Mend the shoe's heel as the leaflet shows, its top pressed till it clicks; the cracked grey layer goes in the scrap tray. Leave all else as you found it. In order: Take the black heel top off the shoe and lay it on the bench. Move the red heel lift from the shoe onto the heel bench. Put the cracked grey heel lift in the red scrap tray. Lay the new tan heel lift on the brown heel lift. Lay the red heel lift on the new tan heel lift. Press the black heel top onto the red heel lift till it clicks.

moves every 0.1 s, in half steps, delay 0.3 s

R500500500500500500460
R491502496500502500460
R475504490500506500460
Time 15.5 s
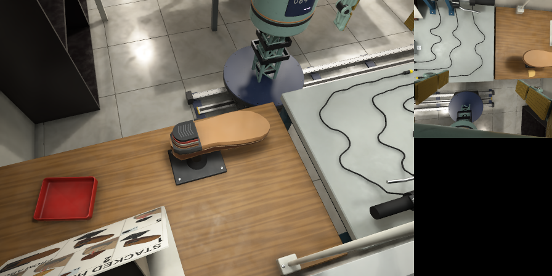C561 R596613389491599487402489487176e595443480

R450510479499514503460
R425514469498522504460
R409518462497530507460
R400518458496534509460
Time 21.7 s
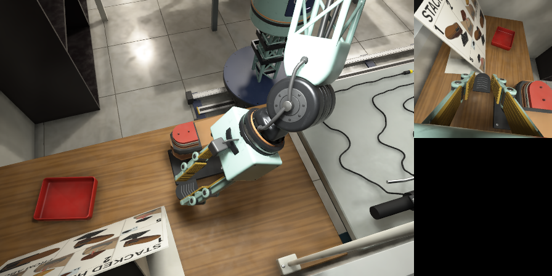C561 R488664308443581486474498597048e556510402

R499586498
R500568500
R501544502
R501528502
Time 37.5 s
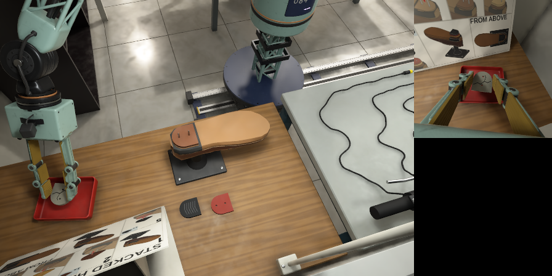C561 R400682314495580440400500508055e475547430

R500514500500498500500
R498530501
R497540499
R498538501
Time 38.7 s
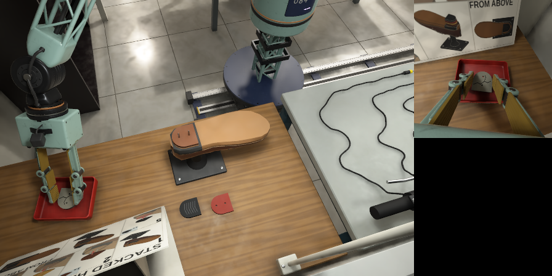C561 R400692314496580441400500507055e473555429

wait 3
R500484500500500500506
R502466499
R507444496
R515438493502496499500
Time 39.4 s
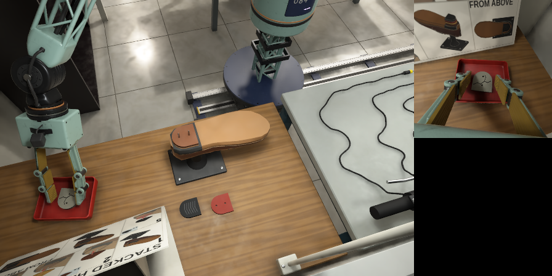C561 R400692314496580441400500507070e473555429

R535440507502492499500
R557452528502488499500
R577474549500484500500
R587496562501482497500
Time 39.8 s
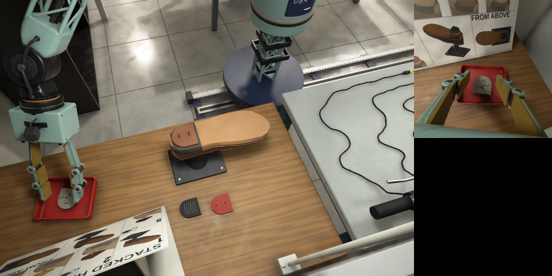C561 R401683313496580440400500506076e475548430

R589512570501478497500
R589516570502476496500
R591518569502474496500
R593518565502474496500
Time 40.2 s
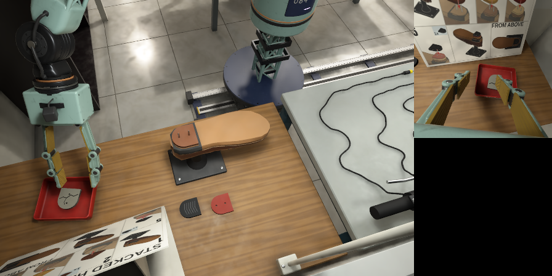C561 R415676322501580440400499497076e480532434

R596520566504474495500
R595516564505476497500
R595516564507478496500
R597514563507480496500
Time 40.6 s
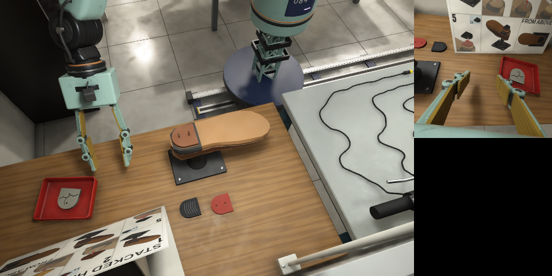C561 R434680336509580440402498482076e482522438

R597512560505484497500
R599512559505490497500
R599508559
R600508556
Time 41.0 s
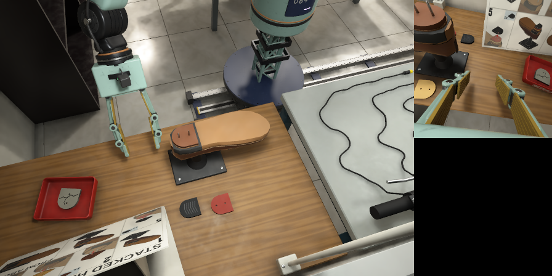C561 R453682350517581444405498469076e485514440

R597508551502496496500
R593512544
R573516531
R548518517
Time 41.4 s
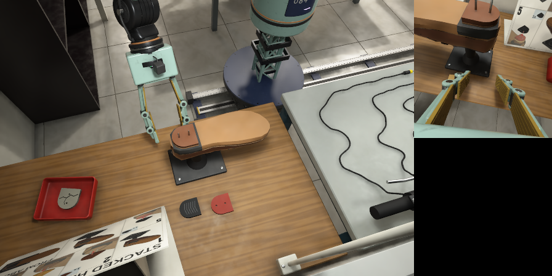C561 R473684362518581445406498466076e491507441

R521514508
hold
hold
hold
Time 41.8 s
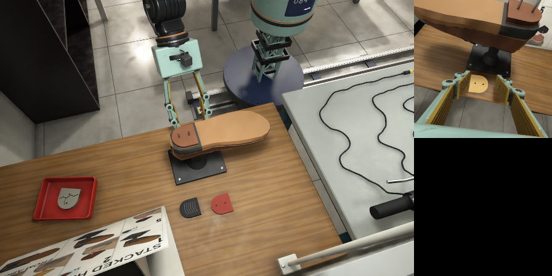C561 R488687369519581445406498465076e495504439

R502512499
R503522498
R502526499
R500522500
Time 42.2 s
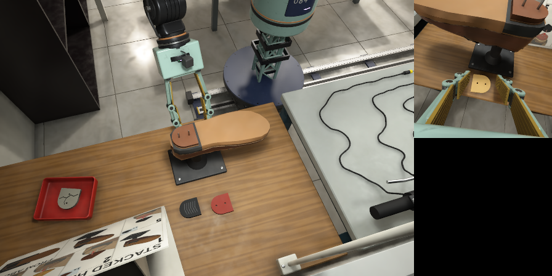C561 R489687369520582446407500464076e495505439

R500516500
R500512500
hold
hold
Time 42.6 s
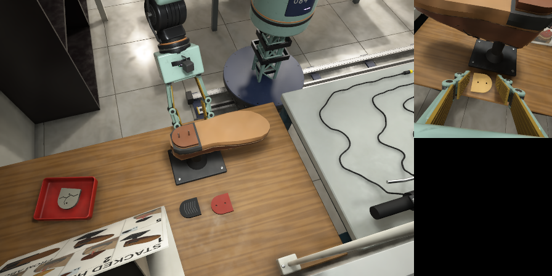C561 R489692369521582446407500464076e493509437

hold
R500500500500500500473
hold
hold
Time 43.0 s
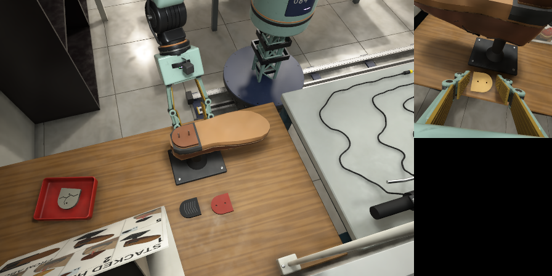C561 R489693369521582446407500464076e493510437

hold
hold
hold
hold
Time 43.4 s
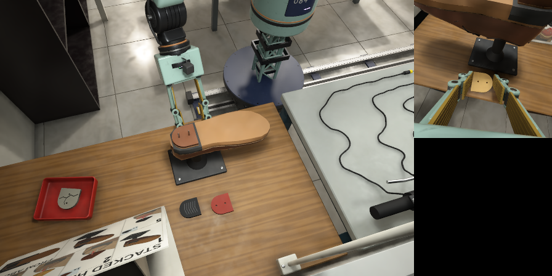C561 R489693369521582446407500464058e493510437

hold
R500484500
R500466500
R496442505
R491426508
R490406506502502499500
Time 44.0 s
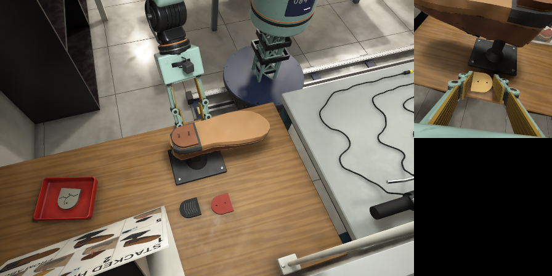C561 R489691369521581446407500464058e493509437

R491394501502504499500
R494390490502506499500
R494388483499504498500
R493390474499504498500
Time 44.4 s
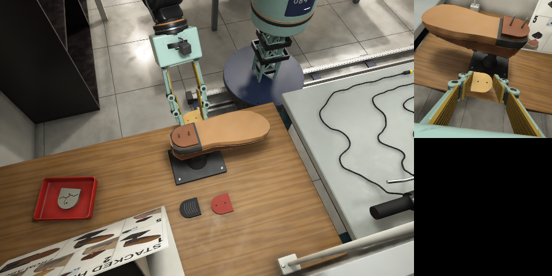C561 R487674370519582446406499466058e498497444

R493394465499504498500
R488402449500504500500
R483416438500504500500
R480450433499504498500
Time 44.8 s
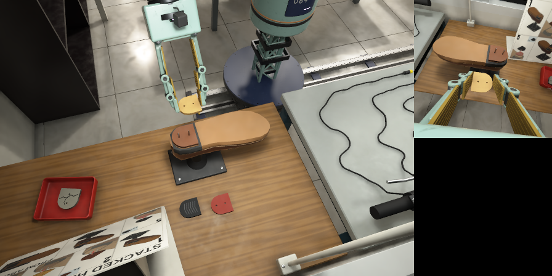C561 R486651367517582445405500470058e509480453

R479486435497504499500
R485518456
R494528483
R498522497
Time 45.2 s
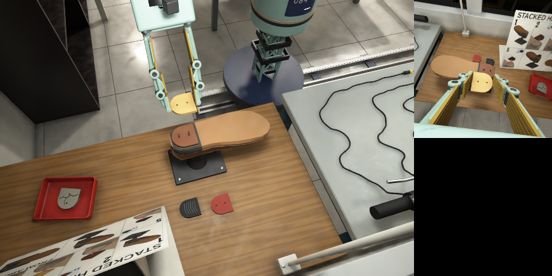C561 R483637354516583446404501472058e517474455

hold
hold
R501500502
hold
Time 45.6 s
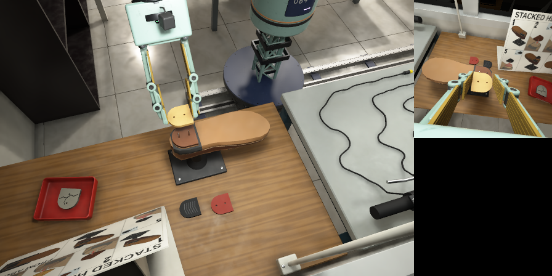C561 R481641350516582444404500473058e515478451

R502500496
R502500492
R504502488
R504500488
R504500488
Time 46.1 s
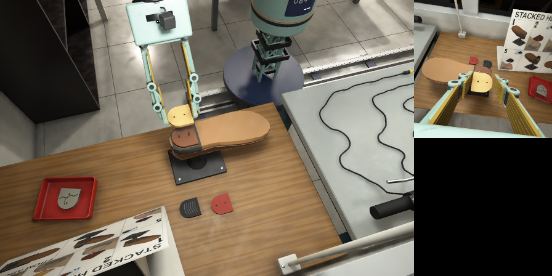C561 R481641350516582445404500473058e515478451

R503500489
R502500487
R502500487
R504500488
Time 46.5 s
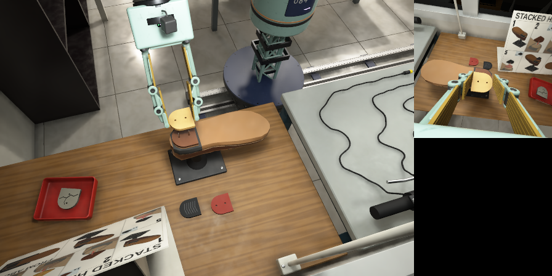C561 R482641347516582445404500473058e516479449

R505502490498500501500
R504500491
R503500489
R503500489
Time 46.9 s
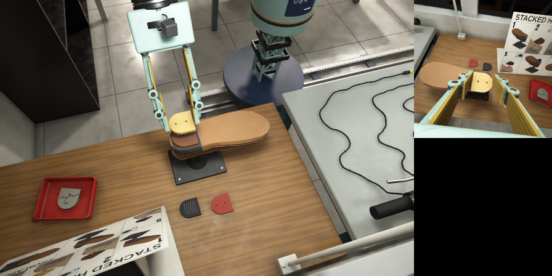C561 R483641345516582445404500473058e516480448

R503502489
R503500489
R503502489
R503504493
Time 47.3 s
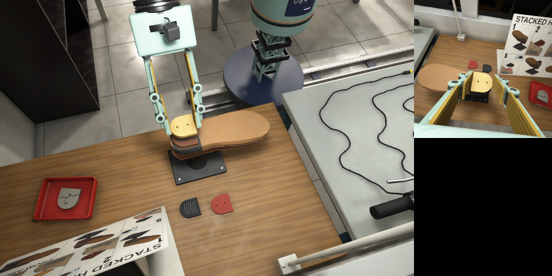C561 R484641343516582444404500473058e517480447

R501506497
R500508500
R498510501
R500512500
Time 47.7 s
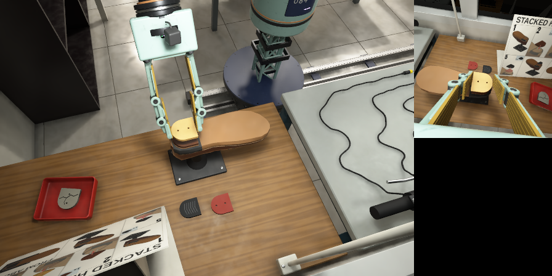C561 R484642341516582445404500473058e517481446

R500512500
R500512500
R500512500
R500512500
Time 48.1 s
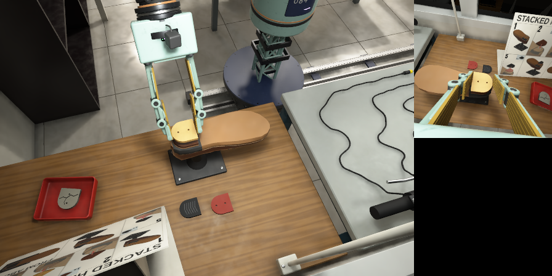C561 R484644341516582444404500473058e516482445

R500512500
R500512500
R500510500500500500514
hold
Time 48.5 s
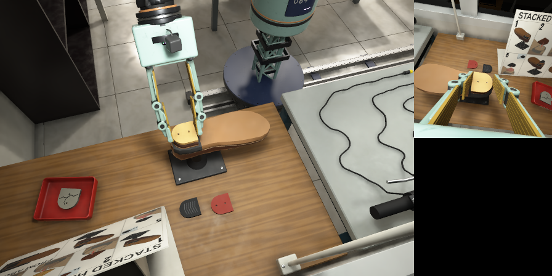C561 R484647341516582444404500473058e516484444

R500500500
hold
hold
hold
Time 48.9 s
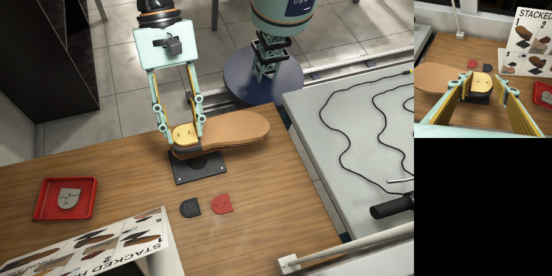C561 R484648341516581444404500473059e515485443

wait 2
R500482500
R502466499500500500497
R508452490498502501500
R516458476499506503500
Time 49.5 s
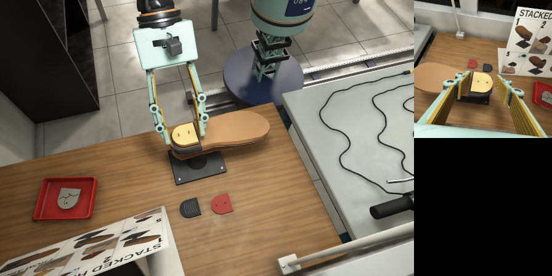C561 R484648341516582444404500473072e515485443

R528478455503518501500
R538500439504530500500
R539520437504536500500
R535524446504538500500
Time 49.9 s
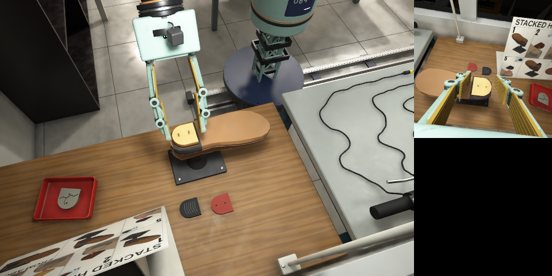C561 R486640338514581443403499475070e519480445

R529526455504540500500
R527528456503540501500
R524528462503540501500
R521528466503540501500
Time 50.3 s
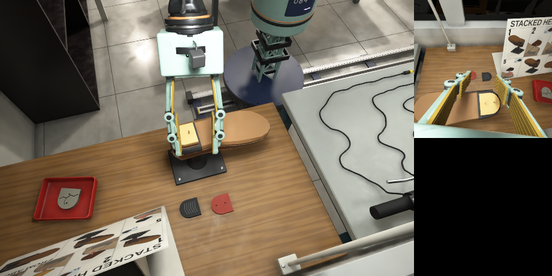C561 R493642327502583445400501498069e530480437

R521532466501540502500
R521532469502540503500
R519530470500540504500
R517532471499540503500
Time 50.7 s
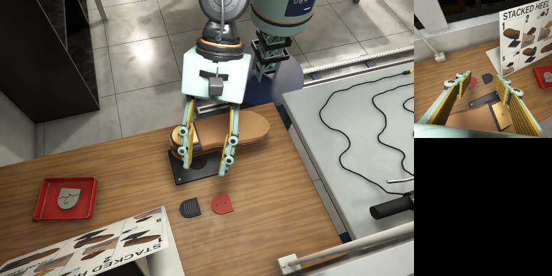C561 R498648319488585448403502526069e539484429

R517536471499540503500
R515538475500540504500
R518540475499538505500
R516542481497538507500
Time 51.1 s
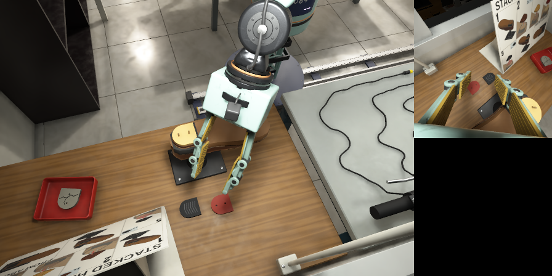C561 R503656313474585454415502552069e548490419

R516544483497540507500
R517550485497540507500
R514554489497538507500
R513558494495538508500
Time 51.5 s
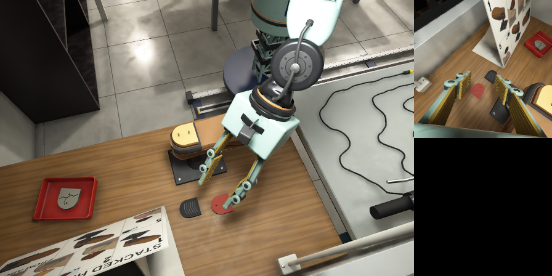C561 R506664308460584463432501574069e557499409

R512564500495536508500
R510566508498534508500
R505558511500524507500
R501542513500512504500
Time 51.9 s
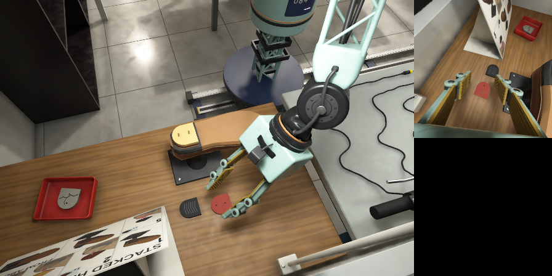C561 R509675306449582474456501590069e565512399

R499522510501504502500
hold
hold
hold
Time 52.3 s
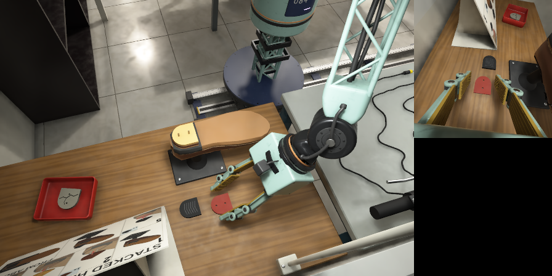C561 R510686308442580483472500596069e569524391

R501510502
R501522502
R501528502
R500524500
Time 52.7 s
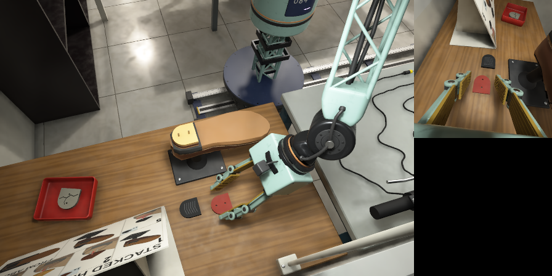C561 R510687308442580484473500596069e569525391

R500514500
R500510500
hold
hold
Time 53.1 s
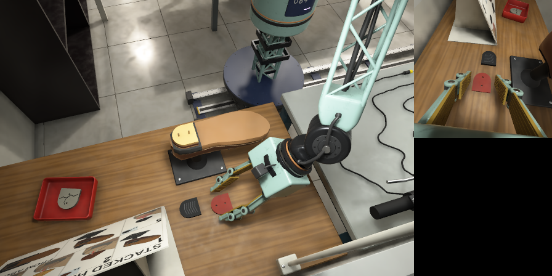C561 R510693309442580484473500596069e569528389

hold
R500500500500500500474
hold
hold
hold
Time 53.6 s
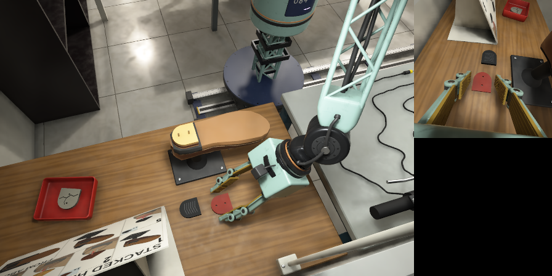C561 R510693309442580484473500596069e569529389

hold
hold
hold
hold
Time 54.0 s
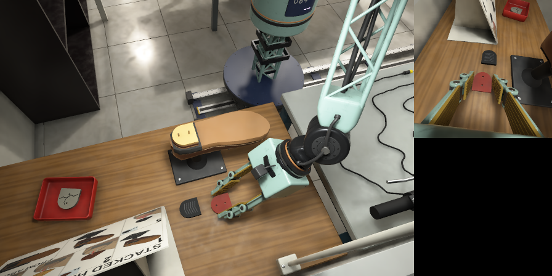C561 R510693309442580484473500596053e569529389

R500484500
R500462500
R499430503
R496408505
R493396511
R488392514
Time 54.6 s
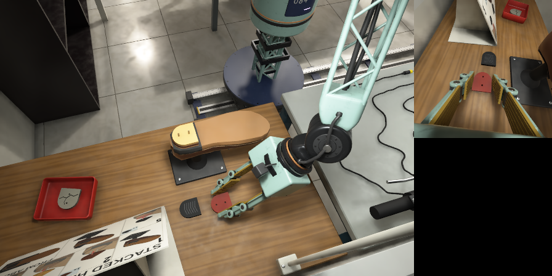C561 R510690309441579483472500596052e569526390

R482390520
R479392527
R474398534
R468402540
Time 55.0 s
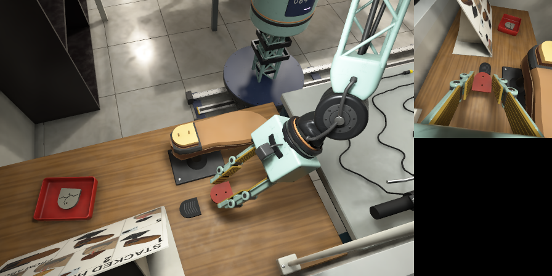C561 R509670310442579482472501596052e569510399

R460410550
R454418559
R445436571
R440458579
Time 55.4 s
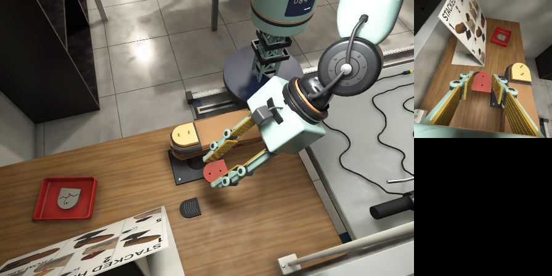C561 R504648317442579482472501596052e567494411

R439494577
R449524566
R468540543
R487536517
